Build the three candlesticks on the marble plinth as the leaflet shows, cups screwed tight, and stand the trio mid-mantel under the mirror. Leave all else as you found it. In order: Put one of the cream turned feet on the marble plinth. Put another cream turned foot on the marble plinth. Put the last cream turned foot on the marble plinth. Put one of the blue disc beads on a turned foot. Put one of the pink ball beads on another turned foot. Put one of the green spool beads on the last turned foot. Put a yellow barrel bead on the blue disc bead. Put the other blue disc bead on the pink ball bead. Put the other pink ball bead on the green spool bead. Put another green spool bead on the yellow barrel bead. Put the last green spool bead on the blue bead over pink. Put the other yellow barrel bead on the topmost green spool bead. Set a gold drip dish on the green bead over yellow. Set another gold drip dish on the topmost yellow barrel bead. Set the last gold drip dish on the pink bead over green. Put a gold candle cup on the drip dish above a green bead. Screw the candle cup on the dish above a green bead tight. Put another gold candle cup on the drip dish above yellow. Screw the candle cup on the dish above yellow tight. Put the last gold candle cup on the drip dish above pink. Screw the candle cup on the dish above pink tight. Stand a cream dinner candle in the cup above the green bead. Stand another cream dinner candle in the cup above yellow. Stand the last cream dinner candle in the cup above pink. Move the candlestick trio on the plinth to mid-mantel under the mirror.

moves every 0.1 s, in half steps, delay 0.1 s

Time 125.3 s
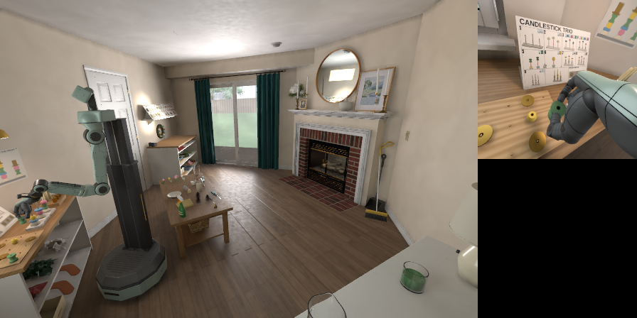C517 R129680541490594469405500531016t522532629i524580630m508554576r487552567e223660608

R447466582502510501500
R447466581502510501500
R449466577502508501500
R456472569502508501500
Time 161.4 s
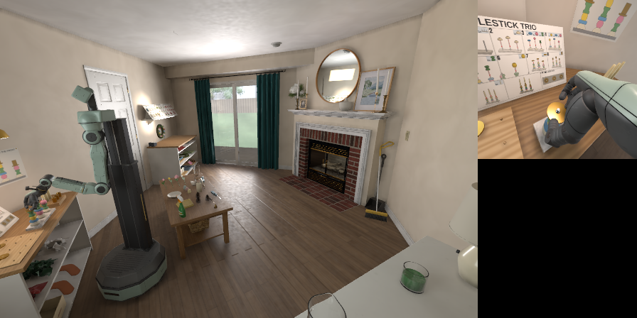C517 R109681571484592465409500541032t521521631i521592633m508553590r486548580e223660611

R497490445500494500500
R497502425500492500500
R495514412501490498500
R493522407500488500500
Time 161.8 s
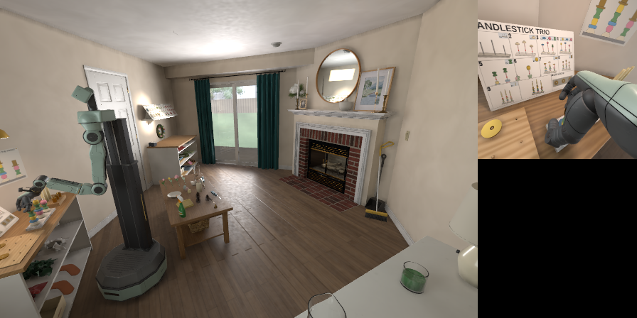C517 R108680558486592465407500536032t521521631i521592633m508553590r486548580e218660608

R495530407500488500500
R496536410500488500500
R496538410500488500500
R495542412498490499500
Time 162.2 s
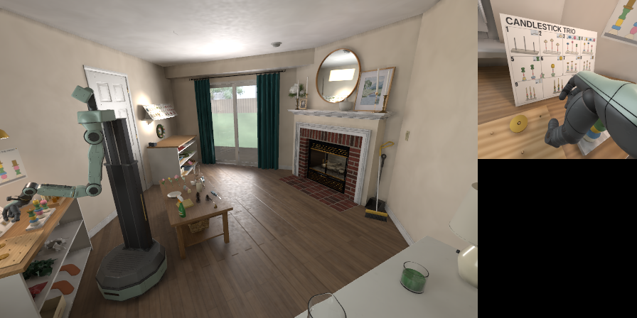C517 R107687538490593465404500527032t521521631i521592633m508553590r486548580e212658602

R494542414497490501500
R496542417499488502500
R497546436500490500500
R497548457
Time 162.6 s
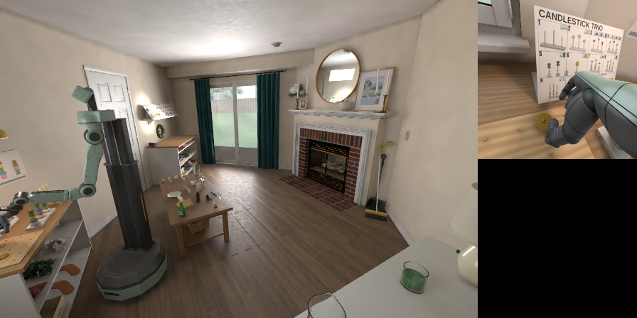C517 R106697519493593464402500519032t521521631i521592633m508553590r486548580e206656594

R498538478497498501500
R499526493
hold
R501504503
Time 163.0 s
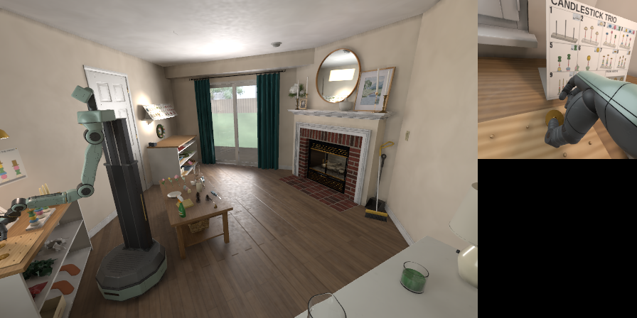C517 R106704515493593463402500518032t521521631i521592633m508553590r486548580e204655591

hold
hold
hold
R500506500
R500516500
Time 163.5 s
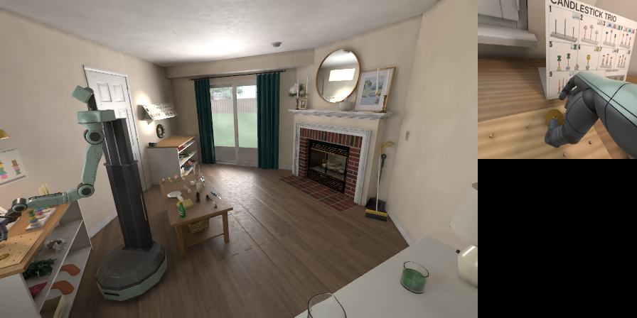C517 R106704515493593463402500518032t521521631i521592633m508553590r486548580e204655592

R500530500
R502540501
R502538501
R500530500
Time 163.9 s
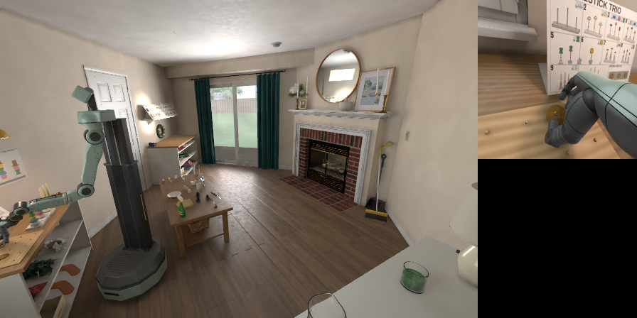C517 R106712515493593463402500518032t521521631i521592633m508553590r486548580e204655592

R500520500
R500514500
hold
R500502500
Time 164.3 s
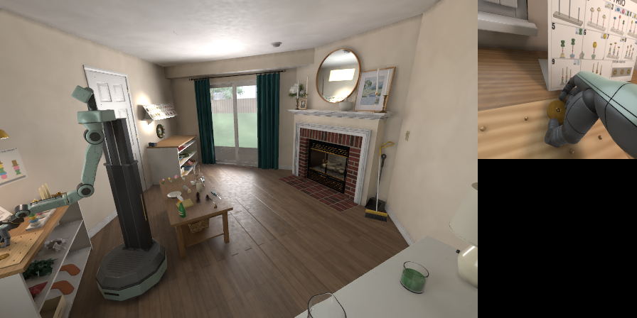C517 R106716515493593463402500518032t521521631i521592633m508553590r486548580e204655592

hold
Rt501504497i501496498
Rt501505497i501495498
Ri501495498
Ri500496499
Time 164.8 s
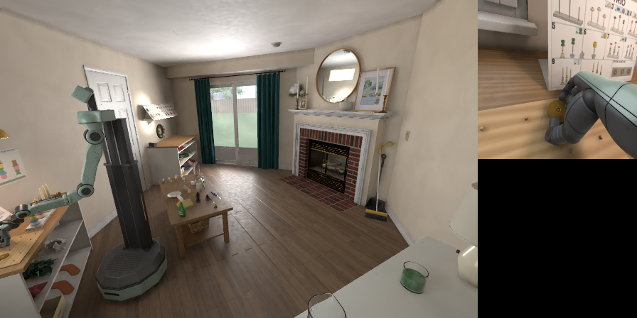C517 R106716515493593463402500518026t522525629i522588631m508553590r486548580e204655591

Rt499499501i500498499
Rt499502501i500495499m500500497r500500498
Rt500506500i501492498m500499496r500500496
Rt500508499m500500496
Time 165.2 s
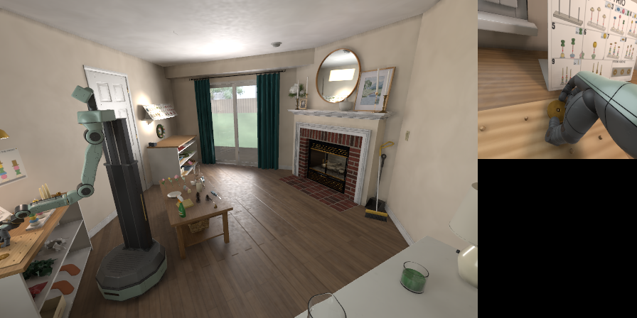C517 R106716515493593463402500518026t522524630i522586630m508553588r486548579e204655591

R502498501t501511496i501490497m500500496r500500496
R502490501m500500496r500500497
R500476500m500500496r500501497
R500462500m500500496r500501497
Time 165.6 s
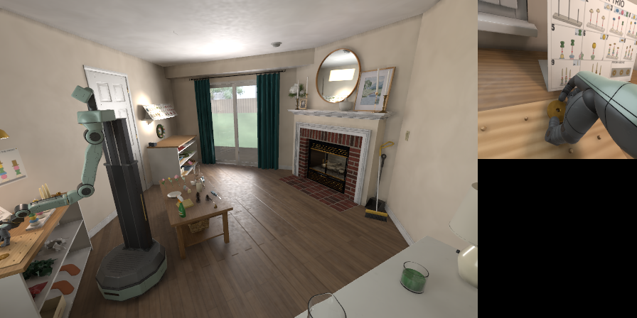C517 R106714515493593463402500518026t522524630i522586631m508552582r486548574e204655592

R498448508
R497438521500502500500m500500497r500501497
R495438536500504500500
R496446553501504498500m500501497r500501497
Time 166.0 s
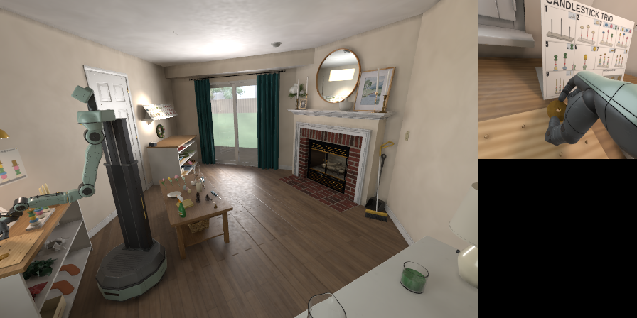C517 R105702518492592463402500519026t522524630i522586631m508553578r486550570e205656593

R495452562501506498500
R494452563500506500500
R493454565500506500500
R493454565500506500500
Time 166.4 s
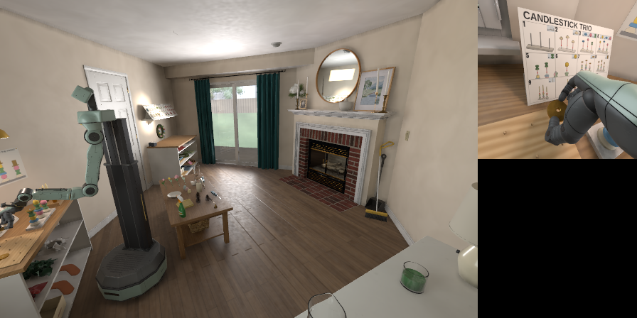C517 R104691531491593463403500523026t522524630i522586631m508554576r486551568e208657598

R492456567501506498500
R492458567503506499500
R492458567502506501500
R493462569500506500500
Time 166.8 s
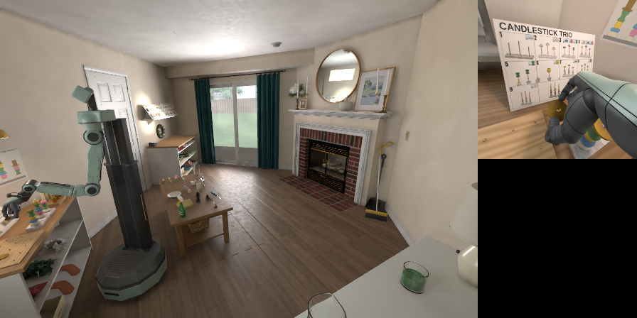C517 R102681546489593464404500528026t522524630i522586631m508554576r486551568e209658602

R492464571501506498500
R491468573501506498500
R491470573500506500500
R493472574502506501500
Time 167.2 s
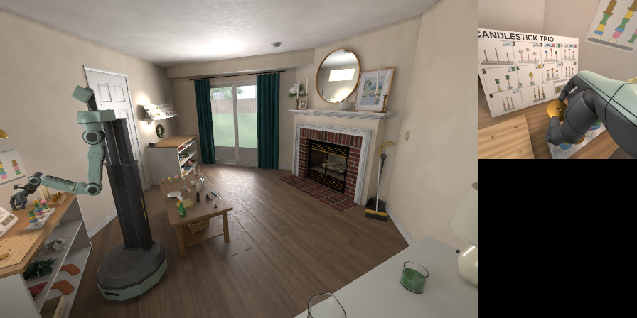C517 R101674562488593464405500532026t522524630i522586631m508554576r486551568e210658606

R493474574502506501500
R492478576500508500500
R492482576501508498500
R491482577503506499500
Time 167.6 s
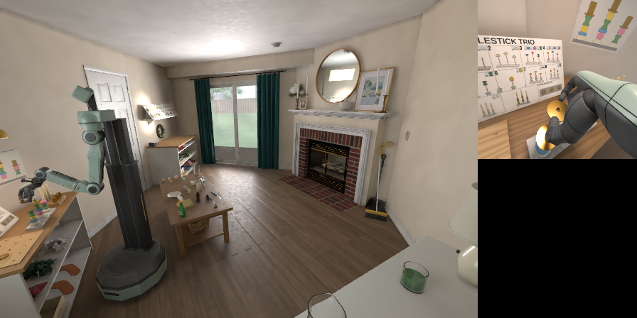C517 R099669579486592465407500537026t522524630i522586631m508554576r486551568e210659609

R492484571500506500500
R494490563500506500500
R495500545
R496512523
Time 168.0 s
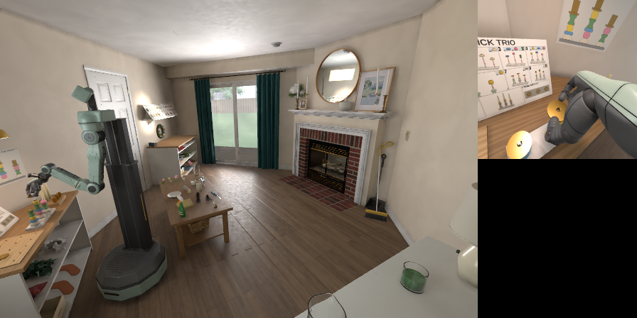C517 R097666594485593465408500540026t522524630i522586631m508554576r486551568e209659612

R501516507
R501508503502502501500
hold
hold
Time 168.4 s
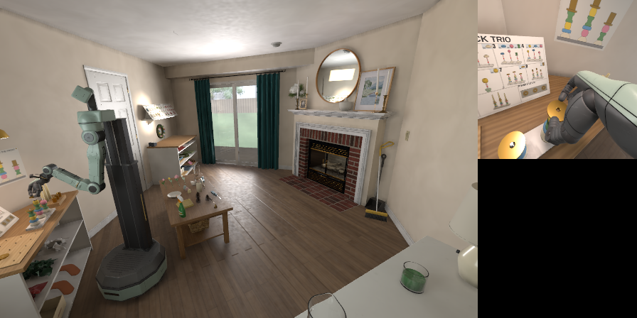C517 R097668596485593466409500541026t522524630i522586631m508554576r486551568e210659612

R501500498
hold
hold
hold
R500506500499500502500
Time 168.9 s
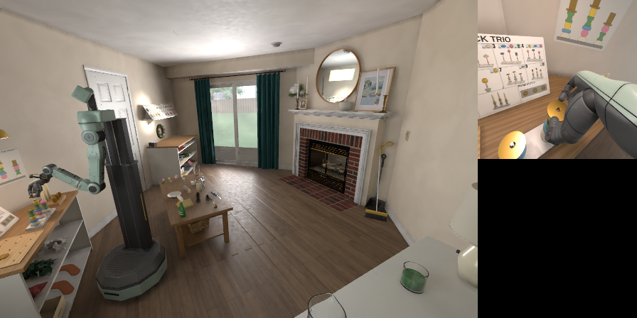C517 R097668595484593466409500541026t522524630i522586631m508554576r486551568e210659612

R502510501498500503500
R502512501
R500512500
R500514500
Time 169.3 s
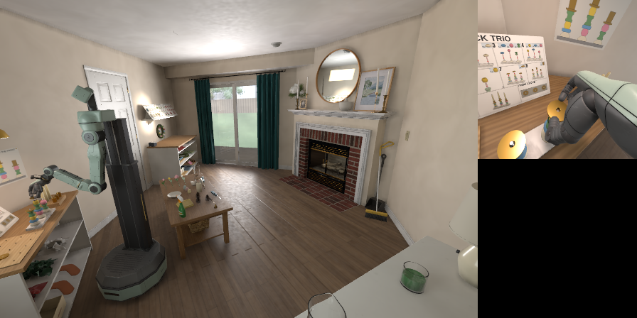C517 R097670595483592465409499541026t522524630i522586631m508554576r486551568e212659612

R500516500
R500516500
R500514500t500508497i501492498r500501500
R502510501t500503499i500497499
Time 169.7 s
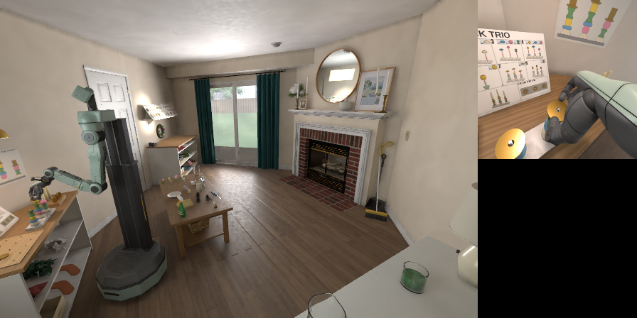C517 R097674595483592465409499541026t522524630i522586631m508554576r486551568e214659613

Rt500499500i500500499r500499500
Ri500501499r500499500
Rt500498500i500501500
Rt500498500i500503500m500499502r500500502
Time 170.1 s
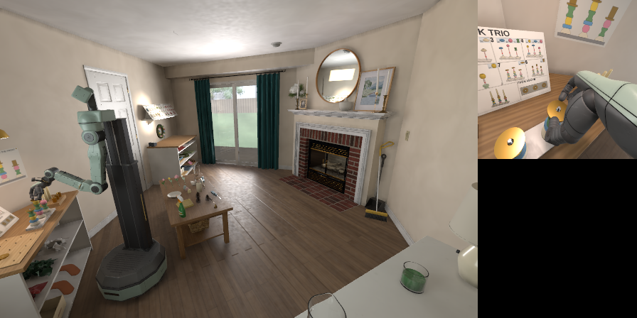C517 R097675595483592465409499541028t522524630i522587630m508554576r486550568e214660613

Rt499497503i499505503m500499507r500499506
Rt499498502i499504502m500500507r500499506
Rm500500507r500499507
Rm500500507r500499506
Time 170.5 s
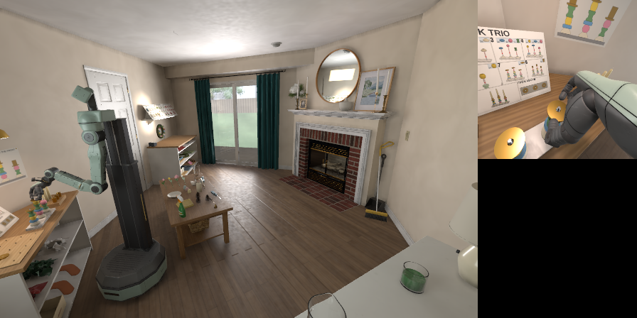C517 R097675595483592465409499541032t521521632i521592633m508553583r486549574e214660613

hold
Ri500499500m500500503r500500502
Rr500500501
R500498500
R500488500
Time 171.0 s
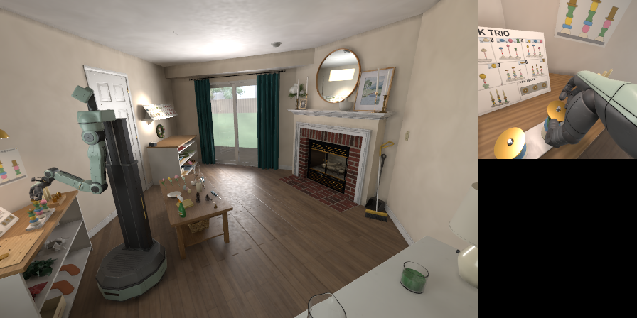C517 R097675595483592465409499541032t521521632i521591633m508552589r486548579e214660613

R500478496
R506478481500498500500
R513484464
R525498440500496500500
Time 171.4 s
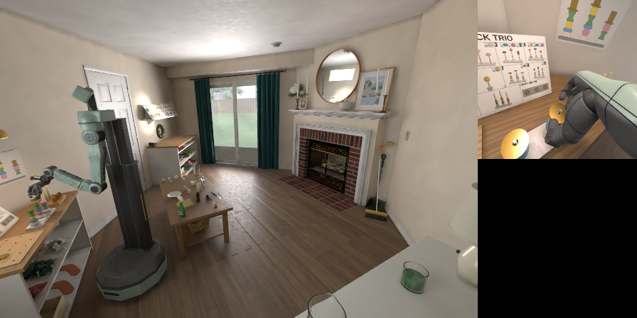C517 R098671593483592465409498540032t521521632i521591633m508552589r486548579e213659612

R532510419500494500500
R536518408500494500500
R537522406500494500500
R537526406499492497500
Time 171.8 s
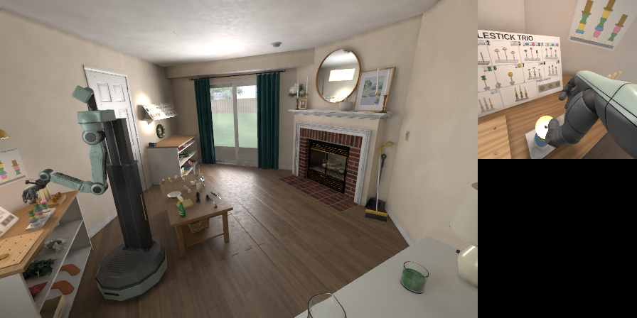C517 R105673575484592465407498537032t521521632i521591633m508552589r486548579e217660610

R536528403498492499500
R536528403498492499500
R537528406498492499500
R537528406498492499500
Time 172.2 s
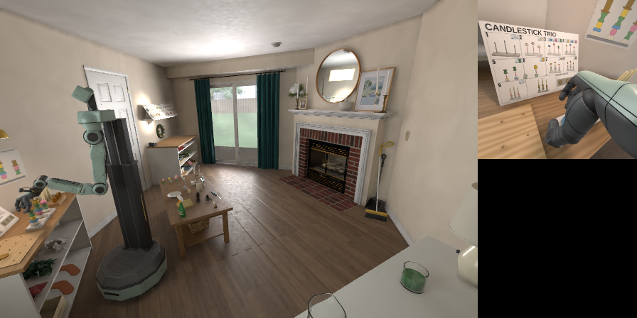C517 R113679554487593465405499532032t521521632i521591633m508552589r486548579e220660609

R535528405498494499500
R535528405498494499500
R538528404500492500500
R538528404501492498500
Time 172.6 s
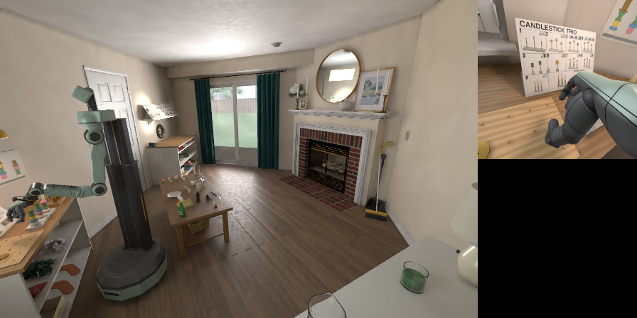C517 R121686533488593464404499528032t521521632i521591633m508552589r486548579e219660605

R535526405499492497500
R537528406498494499500
R537528406498494499500
R536528408498492499500
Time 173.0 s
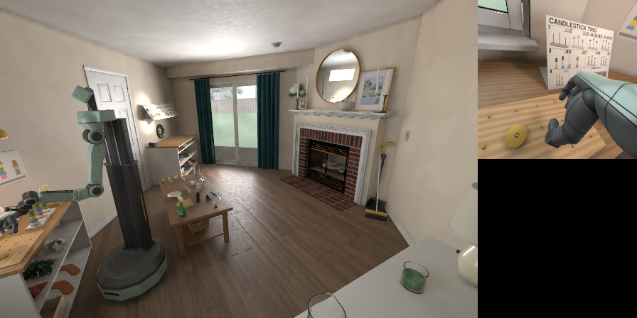C517 R130692512491593464403499523032t521521632i521591633m508552589r486548579e217659598

R535528410498492499500
R528534426500494500500
R521540447
R511536472498498499500
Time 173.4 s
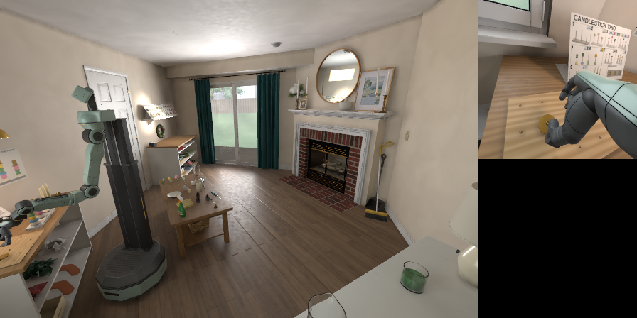C517 R137699494493593464402499518032t521521632i521591633m508552589r486548579e214656588

R505526491
R502514501
hold
hold
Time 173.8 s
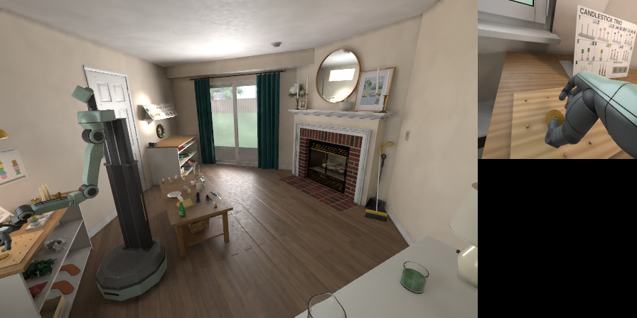C517 R138704491493593463402500518032t521521632i521591633m508552589r486548579e214656586

hold
hold
R500508500
R500518500
R500530500
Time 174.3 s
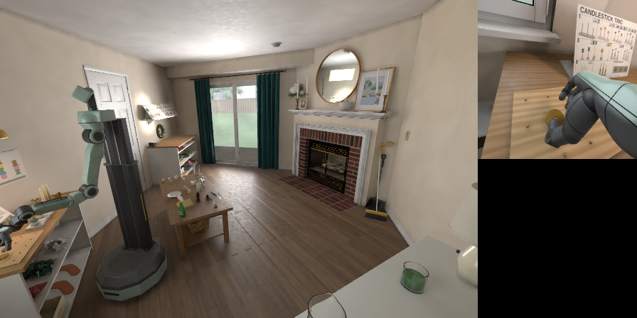C517 R138705491493593463402500518032t521521632i521591633m508552589r486548579e214656586

R499538502
R499538502
R502530501
R502522501
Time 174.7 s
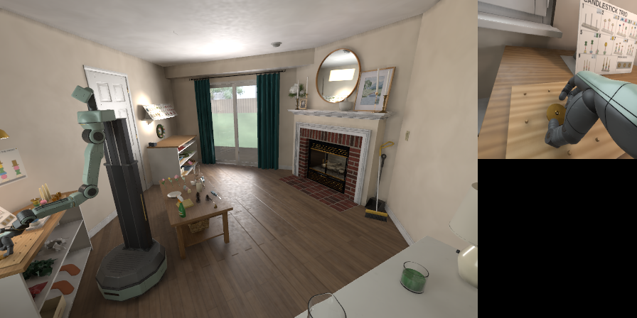C517 R138713491493593463402500518032t521521632i521591633m508552589r486548579e214656586

R500514500
R500508500
hold
hold
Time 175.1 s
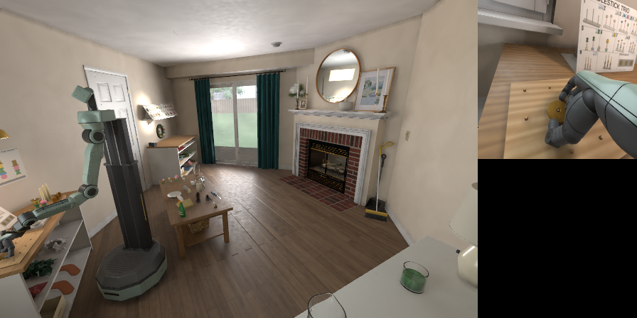C517 R138716491493593463402500518032t521521632i521591633m508552589r486548579e214656586

Rt501502497i501499497
Rt501505497i501495497
Rt501505498
Ri500495500
Rt500499501i500500501
Rt499501500i500497499m500500499r500500499
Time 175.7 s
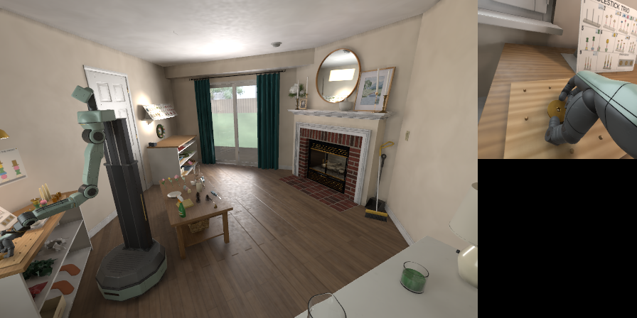C517 R138716491493593463402500518026t522524629i522587630m508552589r486548579e214656586

Rt500505500i501494498m500500496r500500497
Rt500508499i501492497r500500496
R500500500m500500496r500500496
R500494500t501510496i502490497m500500496r500500497
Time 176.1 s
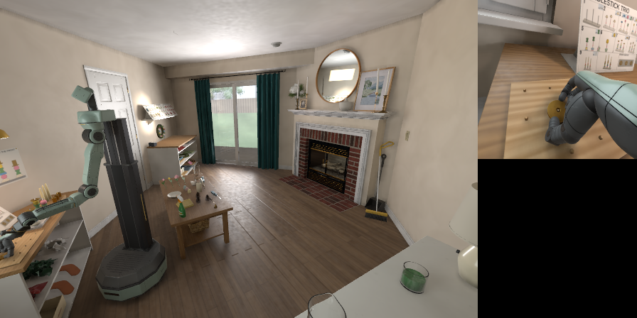C517 R138716491493593463402500518026t522524630i522586630m508552586r486548576e214656586

R500484500m500500496r500501497
R500470500m500500496r500501497
R499460502i501489497m500500496r500501497
R495448513m500500496r500501497
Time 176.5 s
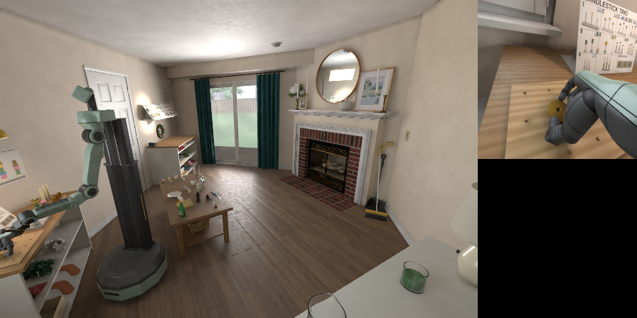C517 R138712491493593463402500518026t522525629i523587631m508553581r486549572e214656586

R489442528
R482450545500502500500m500501498r500501497
R475462560500504500500
R472468565500504500500
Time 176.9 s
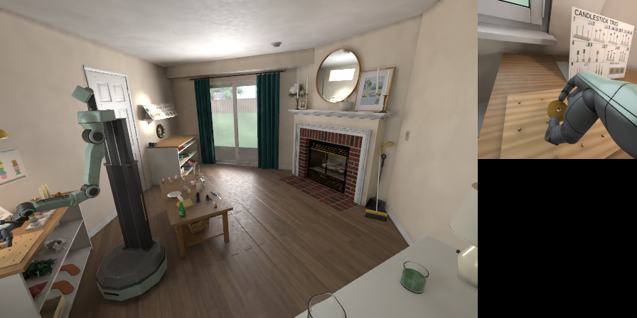C517 R135701497493593463402500519026t522525629i522587631m508553577r486551569e215657590

R472468565500504500500
R474470566
R474470566502504501500
R472470567
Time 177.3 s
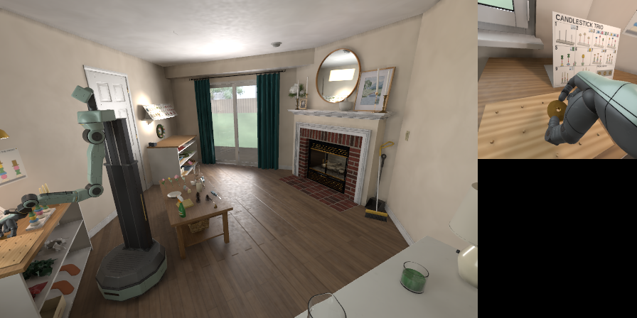C517 R130694512492592463402500521026t522525629i522587631m508554576r486551567e217659598

R472470567500504500500
R472468565500504500500
R472468565502504501500
R474470566503504499500
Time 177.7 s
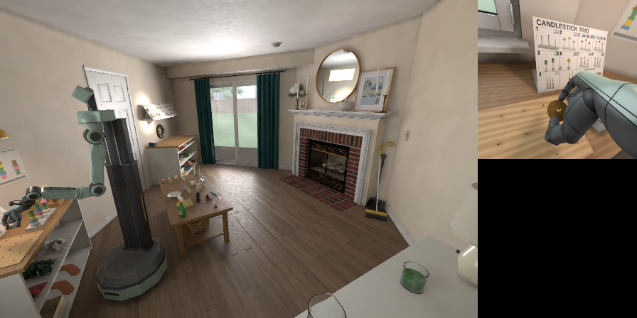C517 R123687527491592463403500524026t522525629i522587631m508554576r486551567e218659603

R473470568500504500500
R472470565500504500500
R472468565502504501500
R472468565502506501500
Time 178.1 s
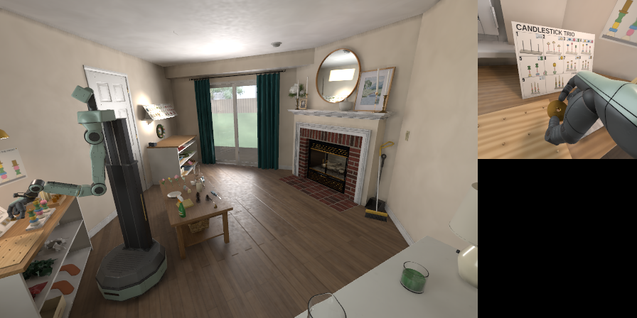C517 R117680541490592463403500526026t522525629i522587631m508554576r486551567e218660606

R474470566
R473470568500504500500
R473468568500504500500
R472468565502504501500
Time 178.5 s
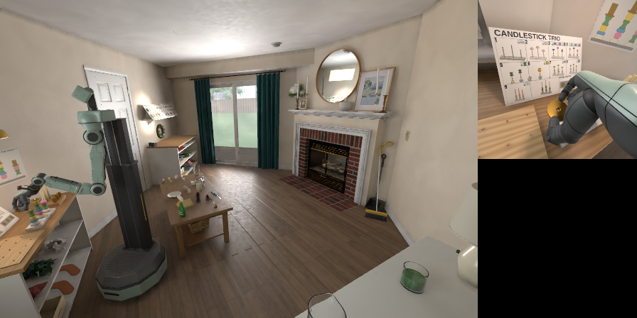C517 R111673556489592464404500529026t522525629i522587631m508554576r486551567e217660607

R472470565502504501500
R472472567500504500500
R473474568501504498500
R472478569503504499500
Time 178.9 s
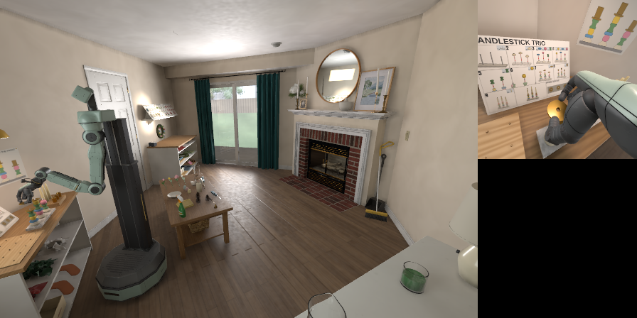C517 R105667571488592464405500532026t522525629i522587631m508554576r486551567e213659609

R471486571502506501500
R471494571
R471500571500504500500
R471508571500504500500
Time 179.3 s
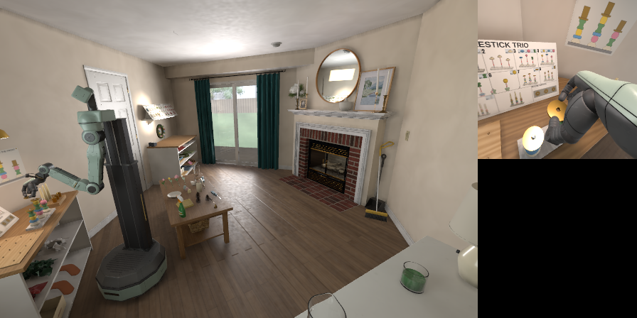C517 R099664586487593465406500534026t522525629i522587631m508554576r486551567e208658611

R472518569500504500500
R473524568502506501500
R474530566502506501500
R473534563
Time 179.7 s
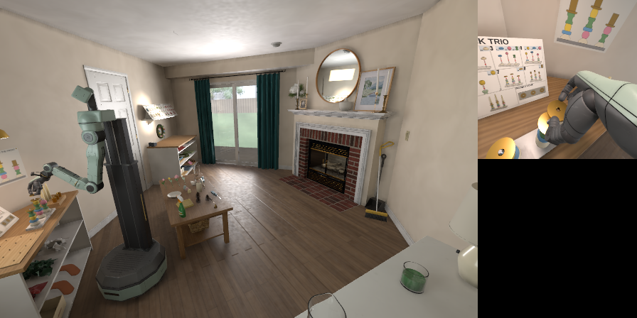C517 R093667602486593465407500537026t522525629i522587631m508554576r486551567e205658614

R473534563502504501500
R477534556
R483536546502504501500
R490532526
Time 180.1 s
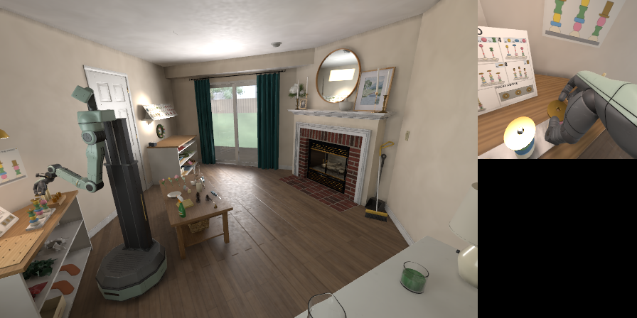C517 R087675615486593465408500539026t522525629i522587631m508554576r486551567e203657617

R497524510
R501512503t499509497i502488495r500501500
hold
hold
